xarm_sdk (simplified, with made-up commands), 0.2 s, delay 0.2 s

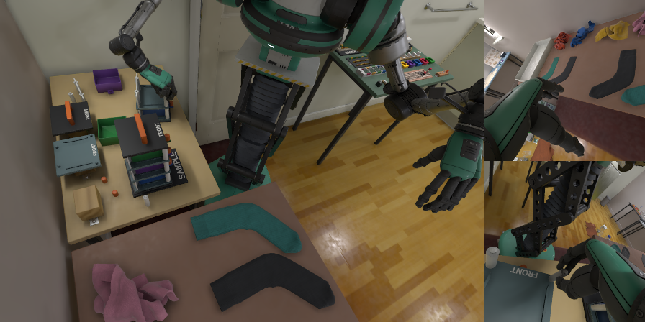R 167 -358 932, -2 5 -100, -28 96 5, 10, tips 15 35 123, 24 60 125, 6 60 124, -10 43 56, -22 42 51. L 380 430 1175, 1 0 -100, -100 0 -1, 96, tips 15 12 123, 21 -106 124, 4 -106 126, -13 -107 122, -28 -104 102. Base. Camera 825 50 1599, -60 -5 -80, -32 93 18
right.set_servo_cartesian([167.3, -358.0, 931.6, 177.1, -0.6, -163.7])
right.set_gripper_position(87)
right.move_thumb(15.0, 35.1, 123.4)
right.move_index(24.0, 60.3, 124.9)
right.move_middle(5.8, 59.7, 124.3)
right.move_ring(-10.0, 43.3, 55.7)
right.move_little(-22.0, 41.6, 50.6)
left.set_servo_cartesian([380.3, 430.3, 1175.0, -179.6, 0.1, -90.0])
left.set_gripper_position(850)
left.move_thumb(15.0, 12.1, 123.0)
left.move_index(21.1, -105.7, 124.2)
left.move_middle(3.6, -106.4, 125.8)
left.move_ring(-12.5, -106.9, 121.6)
left.move_little(-28.1, -104.4, 102.2)
base.move(0.0, 0.0, 0.0)

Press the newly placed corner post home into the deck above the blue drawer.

right.set_servo_cartesian([167.2, -357.9, 938.0, 177.1, -0.6, -163.7])
right.set_gripper_position(318)
right.move_thumb(14.9, 20.0, 124.4)
right.move_index(24.1, 73.9, 125.9)
right.move_middle(5.8, 74.1, 125.2)
right.move_ring(-10.0, 41.7, 59.8)
right.move_little(-22.0, 40.4, 53.2)
left.set_servo_cartesian([380.3, 430.4, 1175.1, -179.7, 0.1, -90.0])
left.move_thumb(15.0, 12.0, 123.1)
left.move_middle(3.7, -106.0, 125.8)
